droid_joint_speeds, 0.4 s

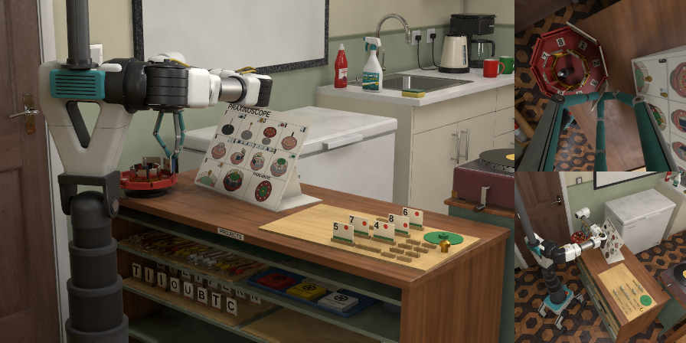R joints 82 23 -80 99 82 -97 156, 584 -14 944, 0 0 -100, 15 -99 0, 0, tips 0 -7 199, 4 4 199, -4 4 199. Torso joints 363. Base. Camera -1827 -902 1543, 94 24 -25, 24 -97 0

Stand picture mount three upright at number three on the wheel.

[0.02, 0.01, -0.04, 0.00, 0.02, 0.04, 0.00, 0.96, -0.003, 0.001, -0.002, 0.000, 0.000, 0.000, -0.003, -0.001, -0.001, -0.001, 0.000, 0.000, 0.000]
